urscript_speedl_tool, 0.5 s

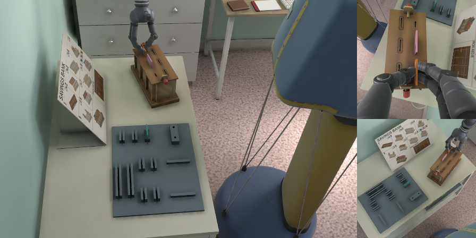R -86 1150 1511, 6 91 -41, -94 -9 -33, 0, tips 0 -11 175, 15 9 177, -15 9 177. Camera 2110, 4 73 69, 100 -6 0

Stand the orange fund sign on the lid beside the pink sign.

speedl(in_tool([-0.001, 0.000, 0.000, 0.00, 0.00, 0.00]), a=5)
rq_move(243)
set_thumb([0.000, -0.052, 0.022])
set_index([0.000, 0.046, 0.018])
set_middle([0.000, 0.043, 0.015])
